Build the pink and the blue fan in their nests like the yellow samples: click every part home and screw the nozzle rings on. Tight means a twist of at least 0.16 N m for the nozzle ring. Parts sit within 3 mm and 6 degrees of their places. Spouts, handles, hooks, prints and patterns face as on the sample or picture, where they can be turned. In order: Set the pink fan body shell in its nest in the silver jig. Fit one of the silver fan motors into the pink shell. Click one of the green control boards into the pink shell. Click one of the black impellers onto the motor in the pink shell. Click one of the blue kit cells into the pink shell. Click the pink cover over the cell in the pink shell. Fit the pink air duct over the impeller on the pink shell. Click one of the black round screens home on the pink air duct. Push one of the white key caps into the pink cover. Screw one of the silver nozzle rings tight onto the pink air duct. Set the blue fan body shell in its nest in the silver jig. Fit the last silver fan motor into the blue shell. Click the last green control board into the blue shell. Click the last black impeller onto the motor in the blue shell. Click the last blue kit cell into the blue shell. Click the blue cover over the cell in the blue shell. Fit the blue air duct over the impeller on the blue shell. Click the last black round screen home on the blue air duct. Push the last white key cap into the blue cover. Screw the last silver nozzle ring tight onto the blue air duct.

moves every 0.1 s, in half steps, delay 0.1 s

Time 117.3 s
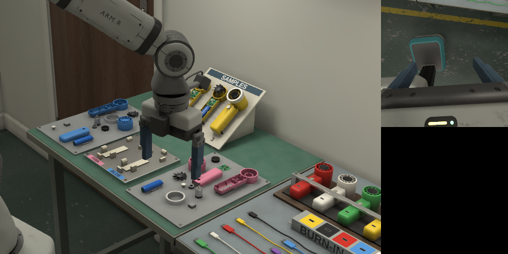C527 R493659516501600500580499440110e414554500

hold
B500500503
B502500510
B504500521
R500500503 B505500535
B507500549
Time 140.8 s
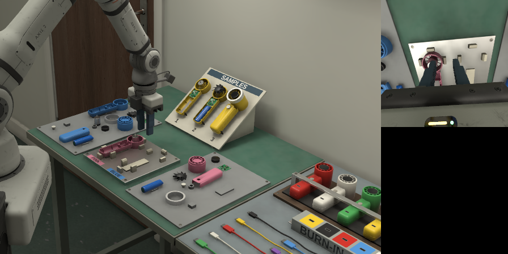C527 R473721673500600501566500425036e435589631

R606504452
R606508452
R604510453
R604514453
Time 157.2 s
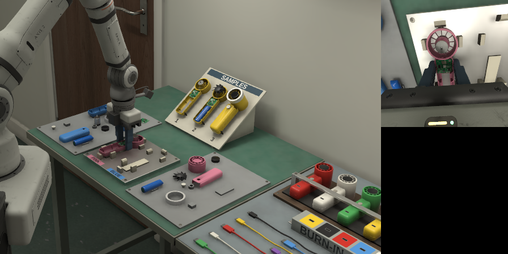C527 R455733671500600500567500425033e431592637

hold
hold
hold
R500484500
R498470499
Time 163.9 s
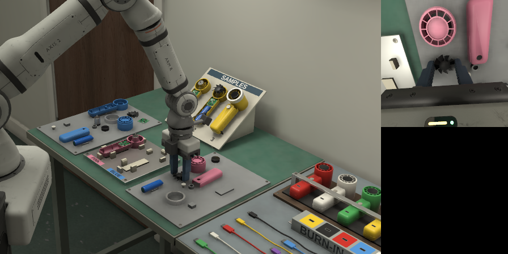C527 R498735634500600500567500425039e457596612

R499480502
R490472510500502500500
R480468525500506500500
R461466549500510500500
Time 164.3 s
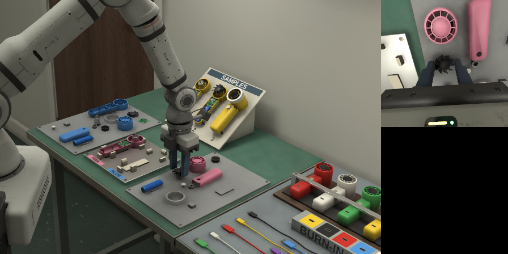C527 R496731635501600500566500425039e455594612

R446468567500514500500
R438472579500518500500
R434476584500520500500
R433478585500518500500
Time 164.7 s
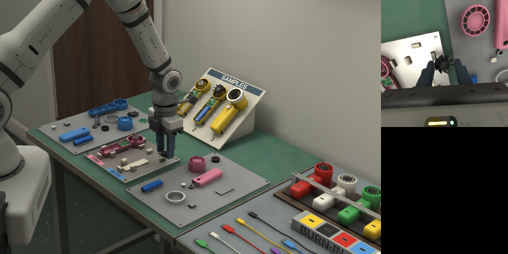C527 R485725650501600500557499418039e446589618

R432482584500518500500
R433486585502518501500
R436492582502518501500
R445496569502516501500
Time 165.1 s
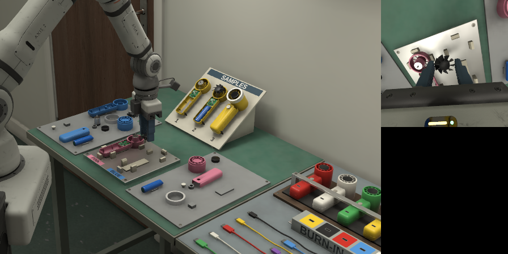C527 R473722666501600500546499411039e436587627

R459502552502512501500
R475504532502508501500
R486508517
hold
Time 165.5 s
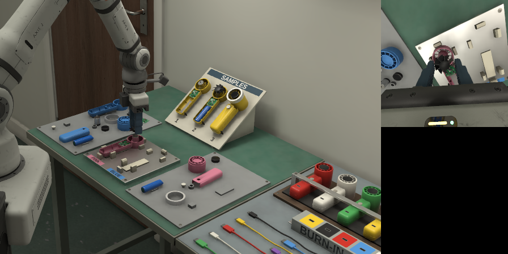C527 R463722678501600500538500407039e430588633

R499502502
hold
hold
R501506498
R501512498
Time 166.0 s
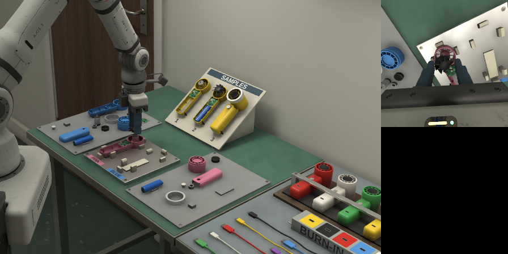C527 R463722679500600500538500407039e430589634

R501514498
R500514500
R500510500
R500508500
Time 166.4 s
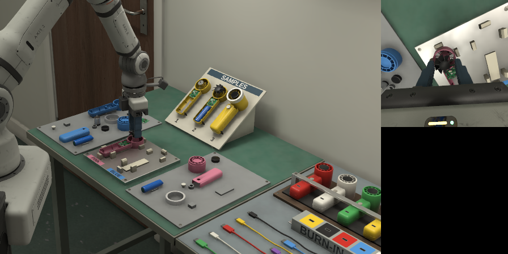C527 R463725678500600501538500407039e431590635

hold
hold
R500502500498500499510
hold
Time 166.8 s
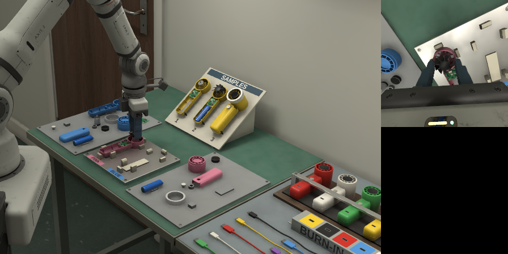C527 R463726678500600500538500407039e432591636

R500502500500500500500
hold
hold
hold
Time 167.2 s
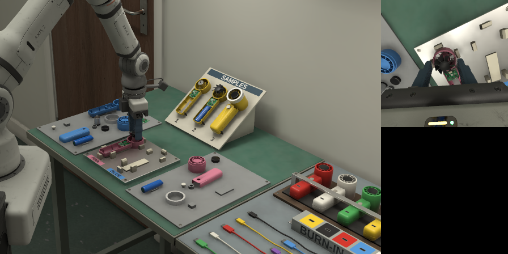C527 R463726678501600500538500407049e432591636

R500488500
R500478500
R500480500
R500490500
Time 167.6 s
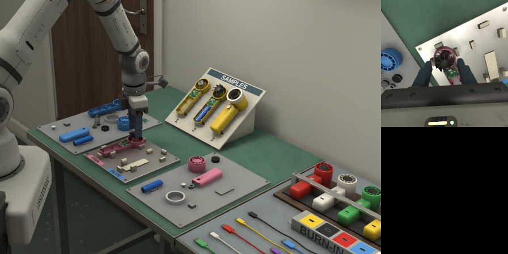C527 R463724678501600500538500407049e431590635

hold
hold
R500500500500500500460
R500500500500500500460
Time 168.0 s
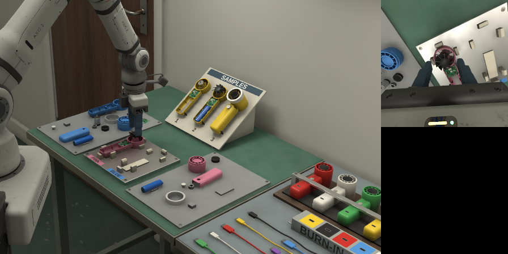C527 R463723678501600500538500407049e430589634

R500500500500500500460
R500500500500500500463
hold
hold
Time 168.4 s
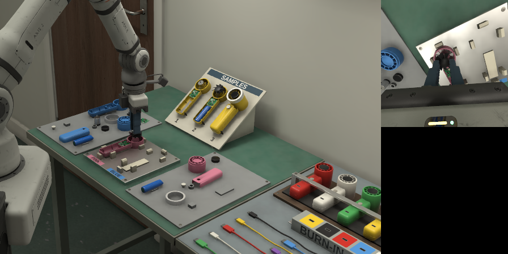C527 R463723678501600500538500407014e430589634

hold
hold
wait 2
R500504497
R500508497
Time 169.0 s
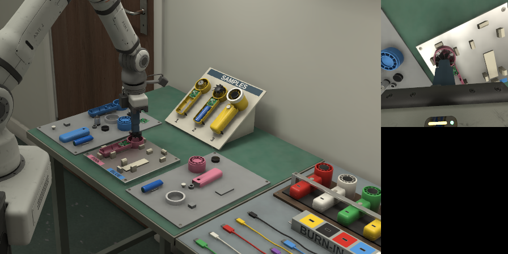C527 R463723678501600500538500407000e430589634

R500514500
R500516500
R500524500
R500530500
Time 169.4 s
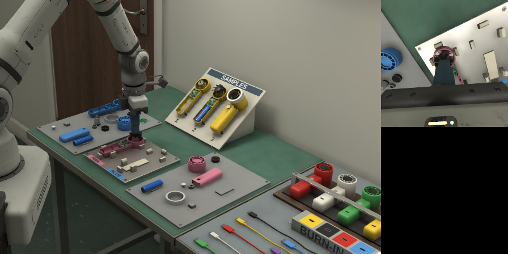C527 R463724678501600500538500407000e431590635

hold
R500530500
hold
hold
R500510500
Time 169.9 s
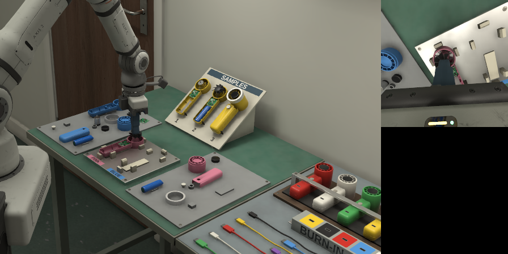C527 R463724678501600501538500407000e431590635

R501490496
R507478480500496500500
R513472458500492500531
R519482428500488500500
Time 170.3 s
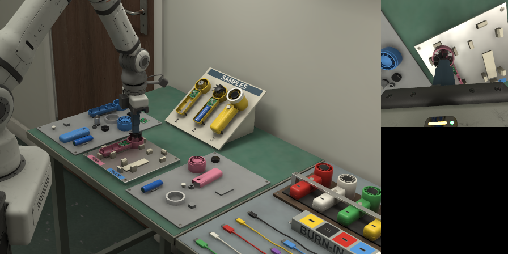C527 R463723678501600500538500408000e431588633

R526494406500484500500
R529502391500480500500
R531506390500480500500
R531510390500480500500
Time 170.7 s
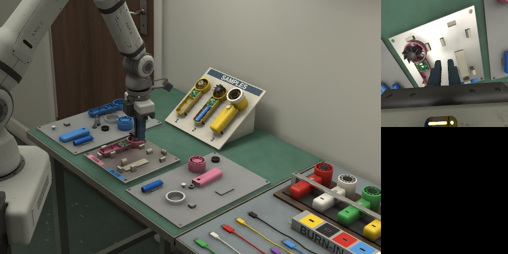C527 R468720658501600500549500413016e434583623

R531514390498480499500
R529518391498480499500
R529520396498480499500
R526522411498484499500
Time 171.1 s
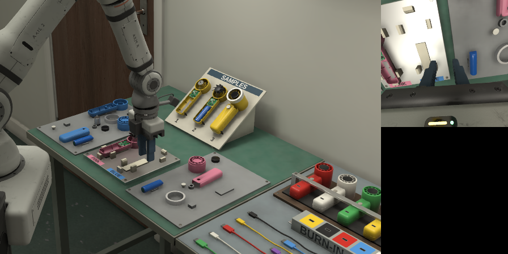C527 R474723638501600500560500420031e442581612

R519522430500488500500
R511518456500492500500
R506512477
R503506492498498499500
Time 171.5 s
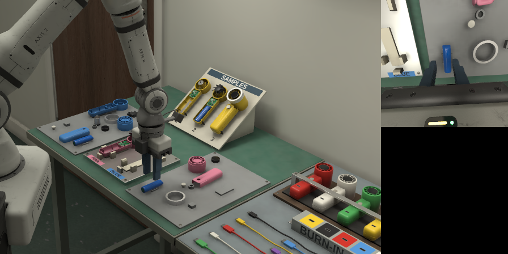C527 R479728620501600501569500427031e448583604

hold
hold
hold
R499510502500504500500
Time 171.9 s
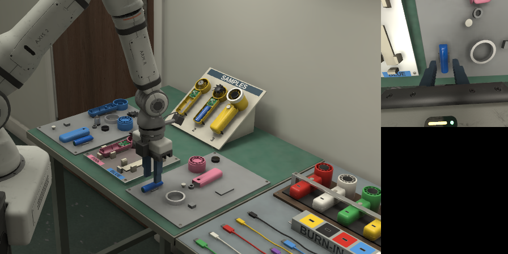C527 R479729619501600500569499428031e449583604

R499522502500508500500
R500526500
R502522501
R500514500
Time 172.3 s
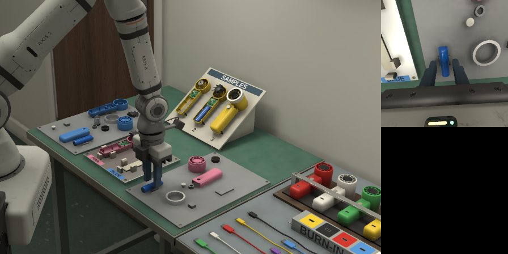C527 R479733619501600500567499425031e451586605

R500508500
hold
hold
R500500500500500500483
hold
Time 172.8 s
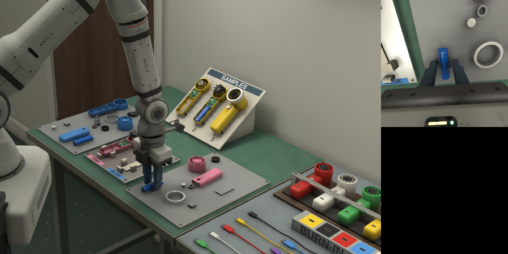C527 R479734619501600500567499425031e453587606

hold
hold
hold
hold
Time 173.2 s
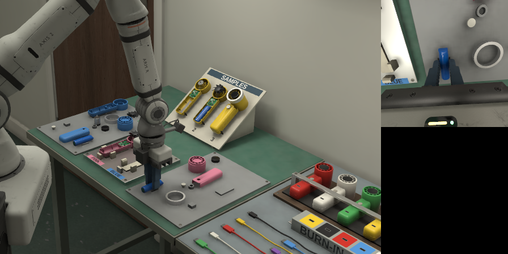C527 R479734619501600500567499425018e453587606

R500500500500500500495
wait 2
R500490500
R497480500
R490472510
R480470525
R465468551
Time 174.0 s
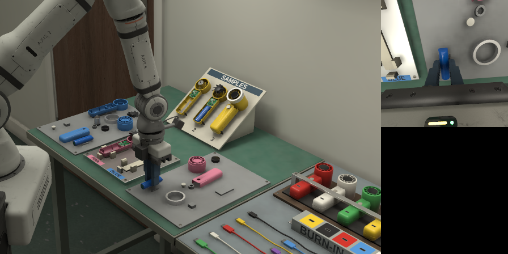C527 R479732619501600500567499425018e450585605

R449470569
R440474580
R436480585
R435486586
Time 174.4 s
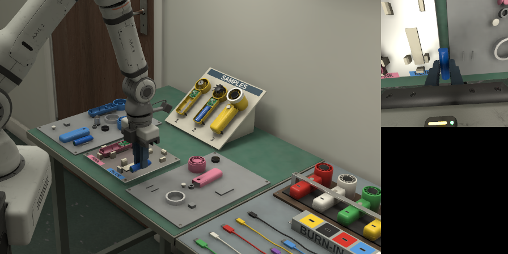C527 R470725631501600500567499425018e440580613

R434490588
R435496586
R437502583
R448510568
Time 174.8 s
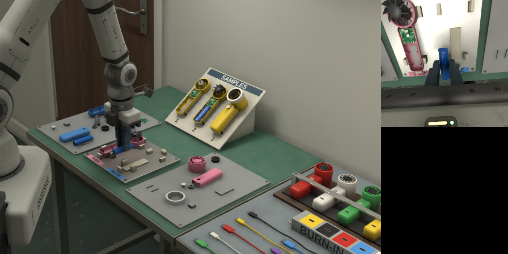C527 R455722651501600500567499425018e429579623

R462514551
R478514531
R490514515
hold
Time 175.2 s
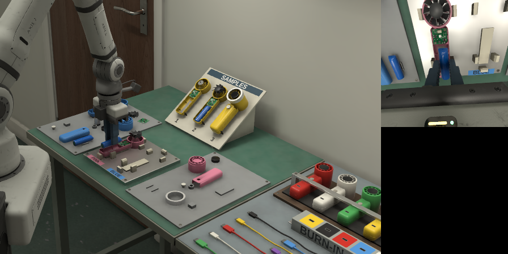C527 R446725663501600500567499425018e424582631

hold
hold
hold
R503504500
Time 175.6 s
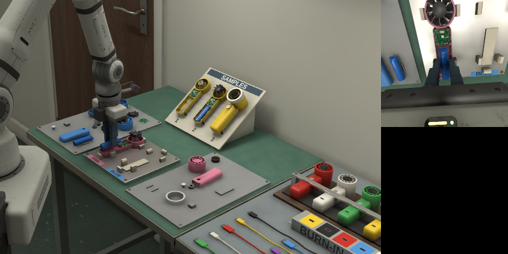C527 R446726664501600500567500425018e424583632

R503508500
R503510500
R500508500
R498504499
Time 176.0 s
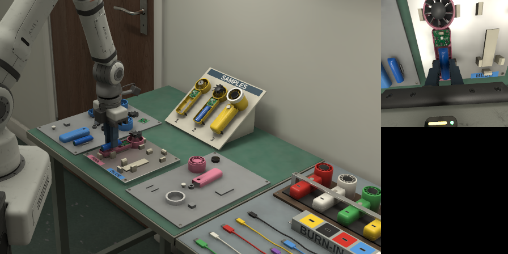C527 R446728664501600500567500425018e425584632

R498502499
R498502499
R498506499
R500506500
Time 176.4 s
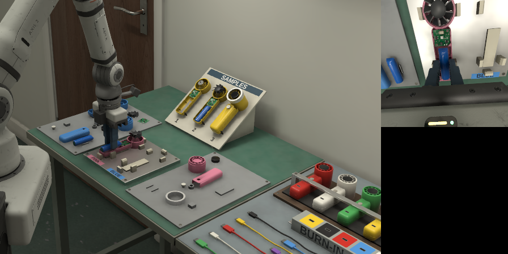C527 R446728663501600500567500425018e425584633

R500506500500500500510
R500504500500500500508
hold
hold
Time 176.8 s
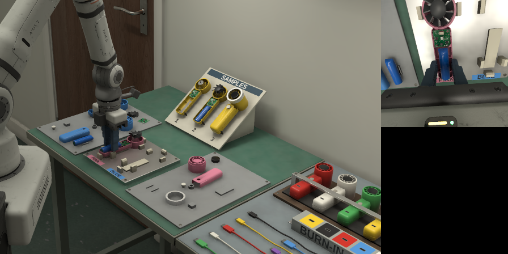C527 R446730663501600500567499425027e426585634

hold
hold
R500486500
R500476500
R501478498
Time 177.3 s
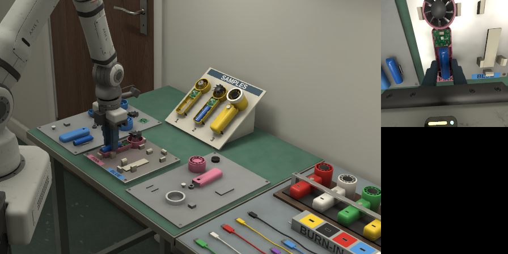C527 R446728663501600500567499425026e425585633

R501490498
hold
hold
R498500499500500500474
hold
